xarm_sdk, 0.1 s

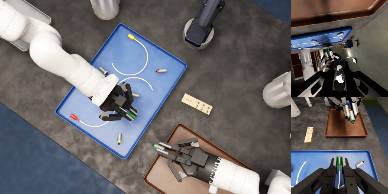R 360 -67 96, 7 72 -69, 100 -10 0, 11. L 407 80 129, 9 -94 -33, 98 2 21, 12. Camera 453 24 953, -18 -8 -98, -48 88 2
right.set_servo_cartesian([359.9, -67.1, 96.0, -180.0, -46.2, 84.5])
right.set_gripper_position(105)
left.set_servo_cartesian([406.7, 79.9, 129.0, 147.4, 67.0, 60.5])
left.set_gripper_position(116)

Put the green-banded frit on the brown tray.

right.set_servo_cartesian([353.9, -66.2, 58.6, -179.9, -41.9, 83.4])
right.set_gripper_position(0)
left.set_servo_cartesian([412.8, 110.5, 119.8, 160.0, 65.2, 78.5])
left.set_gripper_position(0)
